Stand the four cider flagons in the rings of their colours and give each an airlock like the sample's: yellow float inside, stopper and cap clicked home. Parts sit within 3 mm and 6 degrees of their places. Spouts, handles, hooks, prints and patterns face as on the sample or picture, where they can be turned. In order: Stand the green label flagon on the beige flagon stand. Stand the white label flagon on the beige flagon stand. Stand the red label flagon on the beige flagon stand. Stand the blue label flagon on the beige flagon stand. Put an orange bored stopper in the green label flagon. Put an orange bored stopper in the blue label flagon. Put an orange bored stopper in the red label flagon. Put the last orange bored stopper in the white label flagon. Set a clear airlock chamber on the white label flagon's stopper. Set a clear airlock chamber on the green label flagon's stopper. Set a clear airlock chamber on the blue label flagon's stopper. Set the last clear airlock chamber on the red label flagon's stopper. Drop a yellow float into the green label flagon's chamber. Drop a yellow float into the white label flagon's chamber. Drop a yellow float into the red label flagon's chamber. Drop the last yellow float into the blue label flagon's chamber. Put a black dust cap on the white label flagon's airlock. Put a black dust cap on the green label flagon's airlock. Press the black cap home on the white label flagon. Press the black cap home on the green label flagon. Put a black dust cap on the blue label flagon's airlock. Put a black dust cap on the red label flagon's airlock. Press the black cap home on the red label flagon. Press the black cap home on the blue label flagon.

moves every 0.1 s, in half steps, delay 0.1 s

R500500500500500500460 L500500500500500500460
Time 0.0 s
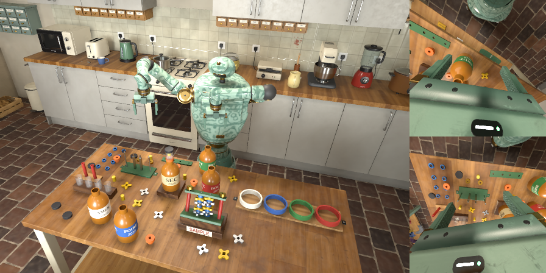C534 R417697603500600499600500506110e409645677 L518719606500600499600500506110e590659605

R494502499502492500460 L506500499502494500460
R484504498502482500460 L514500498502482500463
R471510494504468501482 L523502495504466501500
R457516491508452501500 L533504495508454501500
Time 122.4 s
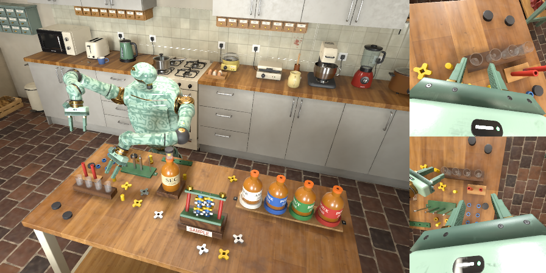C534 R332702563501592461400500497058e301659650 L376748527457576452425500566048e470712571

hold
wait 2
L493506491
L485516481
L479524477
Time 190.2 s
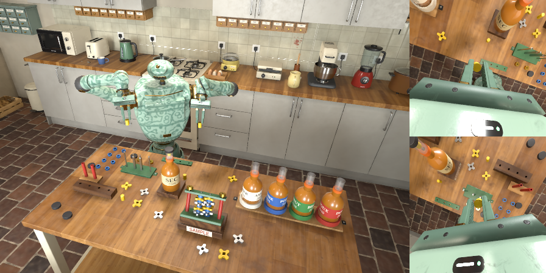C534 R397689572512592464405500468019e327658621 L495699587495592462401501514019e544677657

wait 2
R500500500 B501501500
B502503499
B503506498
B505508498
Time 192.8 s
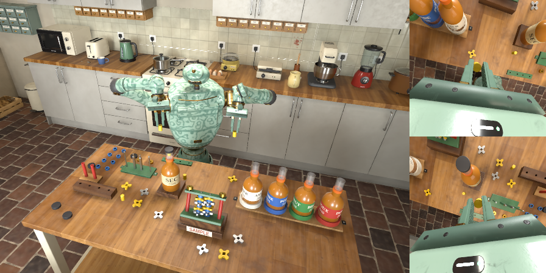C534 R446689559508592463403500478019e381658614 L545699564491592462403501525019e601677628

B525540489
B526542489
B526541489
B526541489
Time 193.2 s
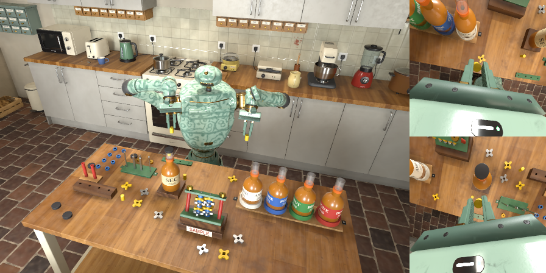C534 R459689554507592462402500481019e399658611 L559699556490592463404501528019e619677617

B525541489
B525541489
B526541489
B526542488
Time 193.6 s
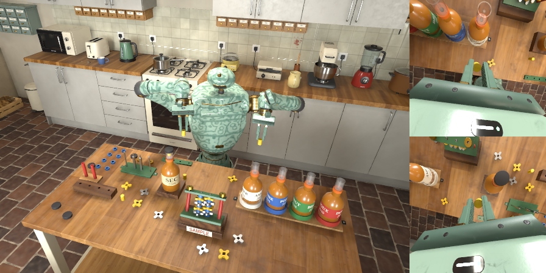C534 R477689547506592462401500485019e417658607 L577699545488592463405501531019e637677605

B526541489
B526541489
B525539489
B524539489
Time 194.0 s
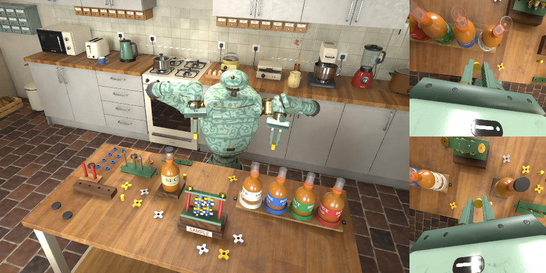C534 R493689540504592462401500488019e434658602 L592699535487592464406500534019e654677593

B523538490
B523538490
B523536490
B522535490
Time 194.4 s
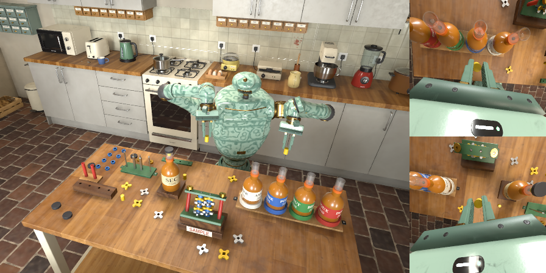C534 R507689534503592462400500491019e450658598 L606699525486592464407501538019e670677581

B521534491
L500498502 B520533492
B519531492
B518529492
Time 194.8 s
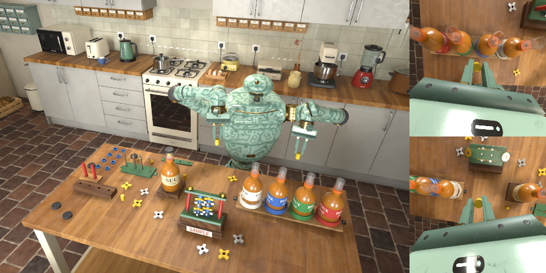C534 R519689527502592462400500494019e465658593 L618699516485592464408500540019e683677570

B517528492
B516526493
B515524493
B514522494
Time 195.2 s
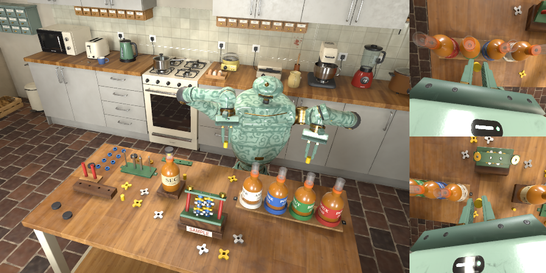C534 R529689522501592462400500497019e476658589 L628699508484592465409501542019e694677561

B513521495
B512519495
B510517495
B509514496
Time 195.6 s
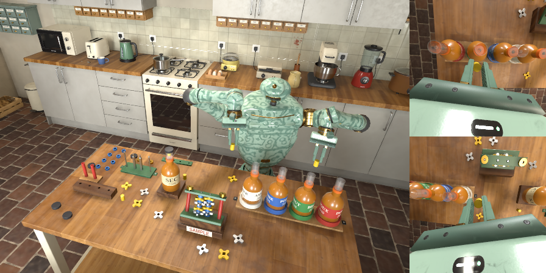C534 R537689518501592462400500498019e485658585 L635699502483592465410500544019e702677553

B508512497
B506510497
B504508498
B503506499
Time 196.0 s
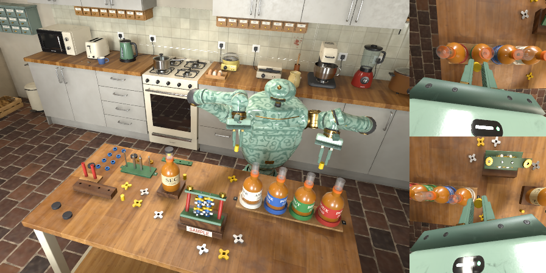C534 R541689515500592462400500499019e490658583 L639699498483592465411500545019e707677549

B502503499
hold
hold
hold
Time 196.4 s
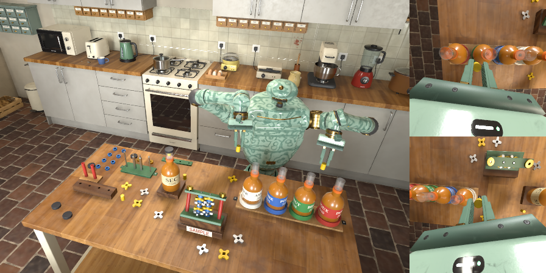C534 R543689514500592462400500500019e491658583 L640699497483592465411500545019e709677548

hold
hold
hold
R517500505500494500500 L481502507500494500500
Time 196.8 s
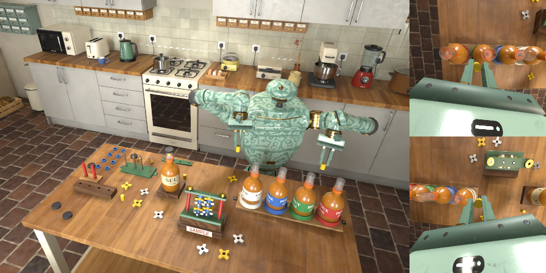C534 R542689514500592462400500500019e491658583 L640699497483592465411501545019e709677548

R537500508500486500500 L462504512500490500500
R557504511500478500500 L456504512500488500500
R571512513500472500500 L460504510500488500500
R575528513500470500500 L477502507
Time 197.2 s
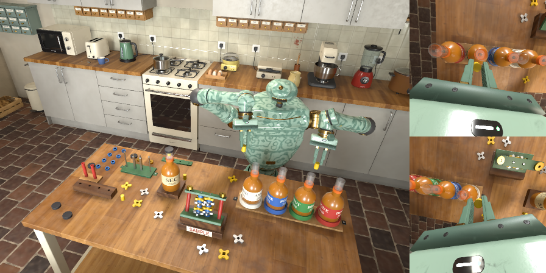C534 R550690516504592462401500490019e494657581 L633700499485592464408501539019e704676545

R565540514500470498500
R539542510500478498500
R516536504500490498500
R504522503500496498500
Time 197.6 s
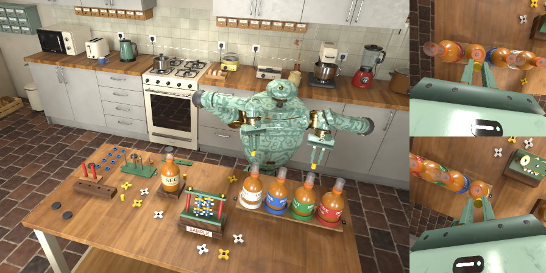C534 R564699518511592463405500469019e496657576 L631700500486592464407500537019e701676544

hold
hold
hold
hold
R506504487e504506484 L494504489
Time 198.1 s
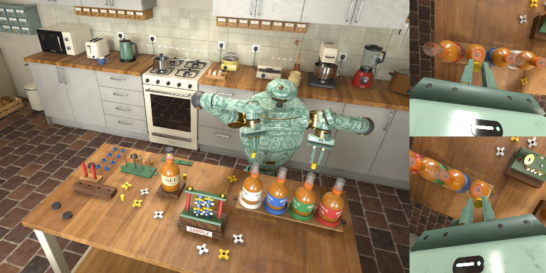C534 R564700518512592464405500469019e495659575 L631700500486592464407500537019e701676545

R510508473 L487508476498498500500
R512514463 L486514470
R511518467498498500500 L488518472
R509522481 L492520485
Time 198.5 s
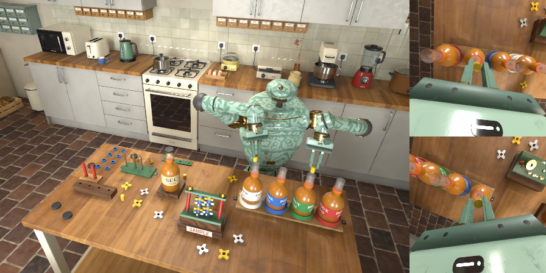C534 R566703512512592464405500468019e498659571 L628703494487592464407501536019e698677543

R505524495 L497522495
R502524500 L500522500
R500522502 L500522502
R500520502 L500522502
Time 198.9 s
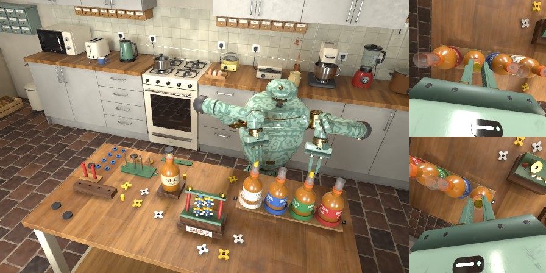C534 R567709510512592463405500468019e498661568 L627708493487592463407501536019e698680541

R500518502 L500518502
L500510502
R500502500
hold
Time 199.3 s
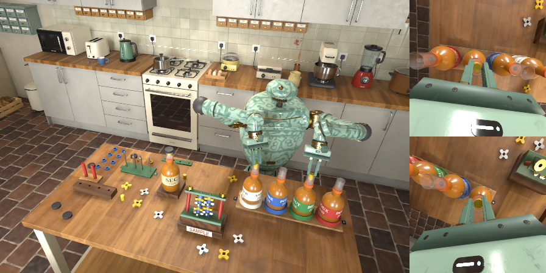C534 R567712510512592463405500468019e498663567 L627711493487592463407501536019e698682541

R500500502
R500500502500500500513 L500498502500500500513
R500498502
hold
hold
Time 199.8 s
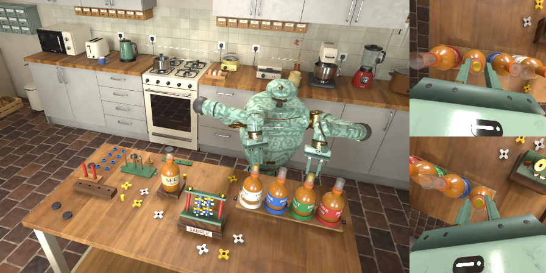C534 R567712510512592463405500468032e498663567 L627711493487592463407501536032e698682541

R500496500 L502496500
R500482500 L500480500
R498464502500502500500 L500462500500500500506
R487452504500506500500 L500456502
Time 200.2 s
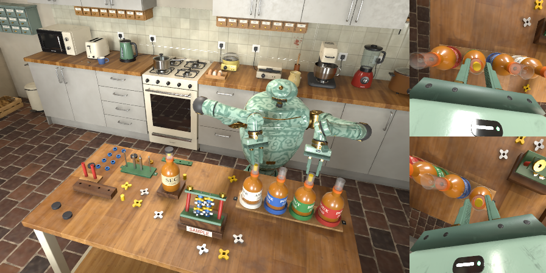C534 R567710510512592463405500468032e498662568 L627710492487592463407501536032e698681541

R475448506500510500506e495488519 L500460502
R456454510500518500500e486494528 L500476502
R444464512498524500500e480496535
R433466512498528502500e478498539
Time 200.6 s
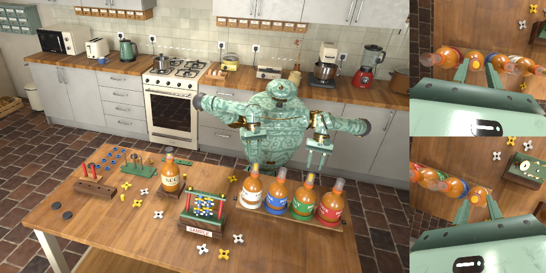C534 R561700511510592462403500476038e496659573 L627702493487592463407501536038e696676542

R431468514500528502500
R444474512500522500500
R462482508500516500500
R481490505
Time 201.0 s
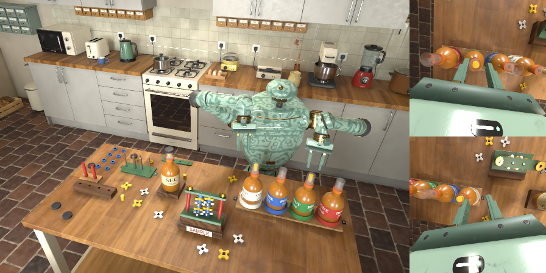C534 R548694513503592461400500493038e492659581 L627702493487592463407501536038e696676542

hold
hold
hold
hold
B499498501
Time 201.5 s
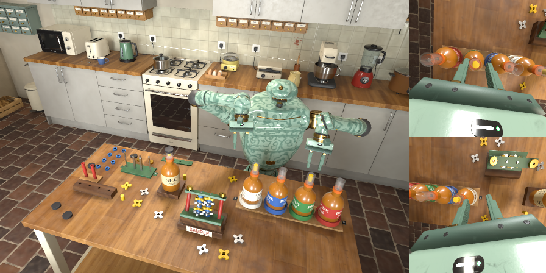C534 R544692514501592461400500498038e491659582 L627702493487592463407501536038e696676542

B497494502
B495490504
B493486505
B491482507
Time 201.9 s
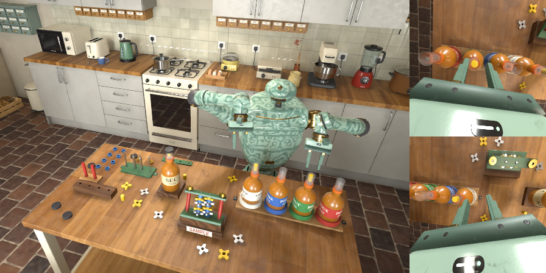C534 R543692515501592461400500498038e489659582 L626702494487592463407501535038e695676544

B489478509
B488474510
L500498502 B486471511
B484468512
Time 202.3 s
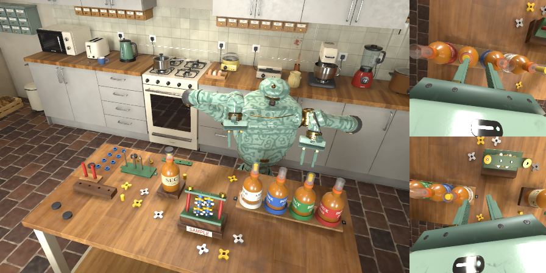C534 R537692518502592461400500495038e481659584 L620702499488592463406501533038e687676551

B483465513
B482462514
B480460515
B479458516
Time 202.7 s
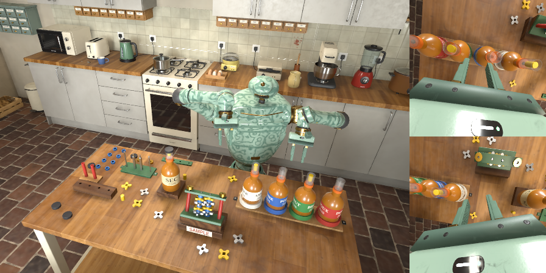C534 R526692522504592461400500491038e467659586 L610702507489592462404501529038e675676561

B479456517
B478454517
B478454517
B478453518
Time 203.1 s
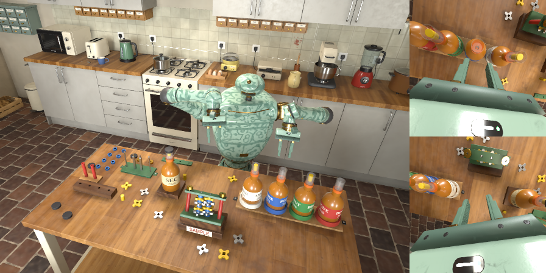C534 R514692526505592461401500486038e450659588 L599702515491592462403501525038e659676574

B477453518
B477453518
B477453518
B478454518
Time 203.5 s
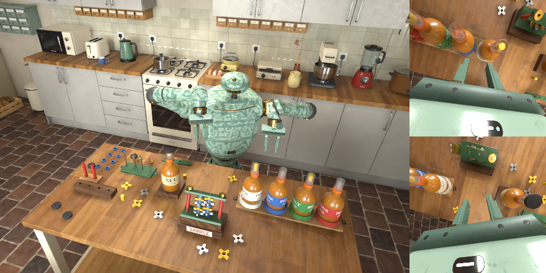C534 R499692531507592461402500481038e432659588 L584702524493592462402501520038e641676586

B479456516
B479456516
B480458516
B481461515
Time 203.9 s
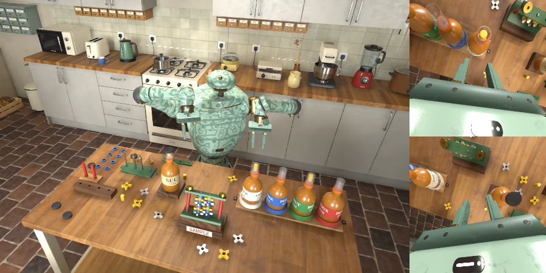C534 R482692534510592462403500475038e414659588 L568702533495592461401501514038e623676597

B482464514
B483466513
B485469512
B487472510
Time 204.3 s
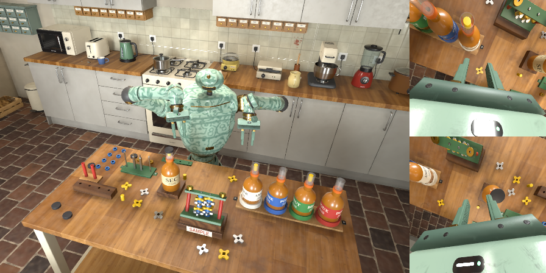C534 R471692537511592462404500471038e400659587 L557702538497592461400501510038e608676605

B488476509
B490480508
B492484506
B494487505
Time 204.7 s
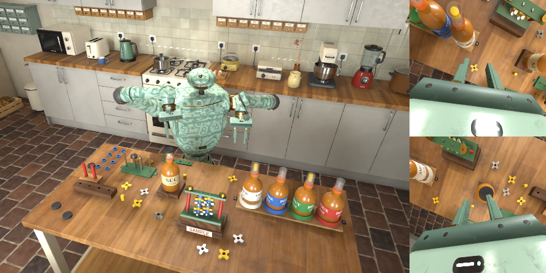C534 R462692538513592463405500468038e391659586 L547702542498592461400501506038e598676610

B496491503
hold
hold
hold
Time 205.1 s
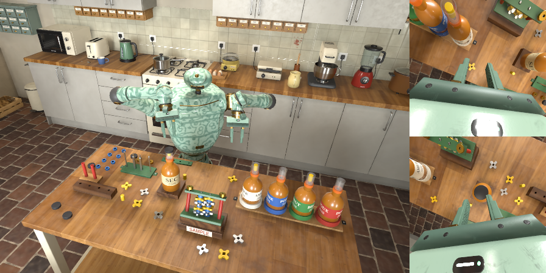C534 R458692538513592463406500467038e387659586 L544702543499592461400501505038e594676612

hold
hold
R481498495500506500500 L485512506498504500500
R461498490500514500500 L470528510498508500500
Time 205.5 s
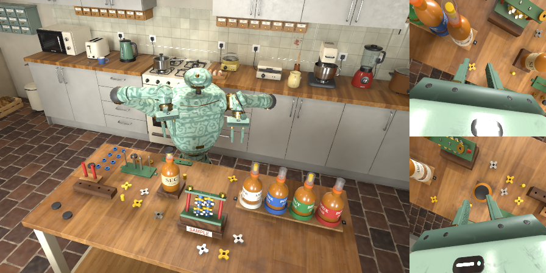C534 R459692538513592463406500467038e387659586 L544702543499592461400501505038e595676612

R438500483500522500500 L449542515498512502500
R417500475500528500500 L432556520496516501500
R405504472500530500500 L424564521494518501500
R401510471500532500500e461540514 L422568523496520501500
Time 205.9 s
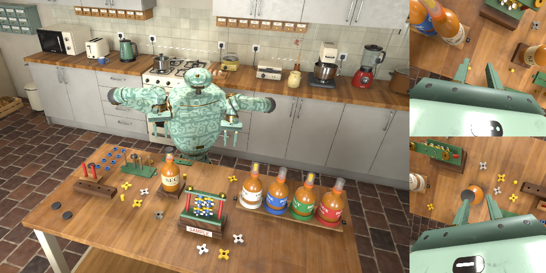C534 R446692534507592462402500482038e381662589 L534711546495591459401501514038e594682609

R401522471498532502500e462548510 L419570524496522501500
R405536473500530502500 L421568525495520503500
R413548477500528500500 L419568524495520503500
R424560478500524500500 L421568525495520503500
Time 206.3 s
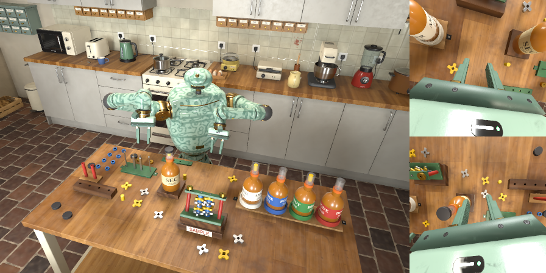C534 R424698527498592461400500506038e373672592 L516727551488589457404501529038e589691603

R434574480500518502500 L421568525495520503500
R446584484500514502500 L422566523495520503500
R457590487498510502500 L421568525495520503500
R467592491498506500500 L421568525495520503500
